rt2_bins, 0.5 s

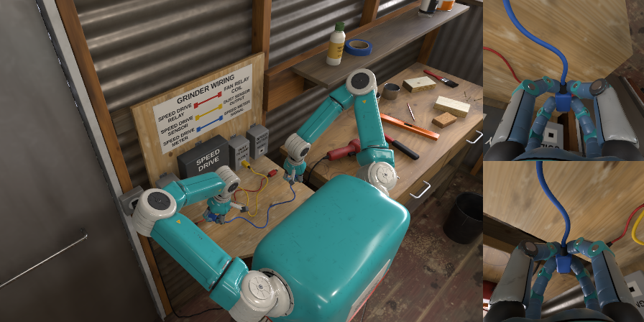R 349 -274 956, 13 -20 -97, 96 -20 17, 19, tips 0 -12 121, 13 0 122, 0 20 122, -19 0 122. L 413 81 956, 19 11 -98, -95 29 -15, 20, tips 0 13 122, 13 0 122, 0 -20 122, -20 0 122. Base. Camera -213 553 1964, 52 -51 -68, -70 -72 -1

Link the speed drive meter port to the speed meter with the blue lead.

0 171 114 137 127 127 230 246 128 128 128 128 128 128 128 128 128 128 128 128 142 80 141 127 126 61 246 128 128 128 128 128 128 126 128 128 128 128 128 128 128 128
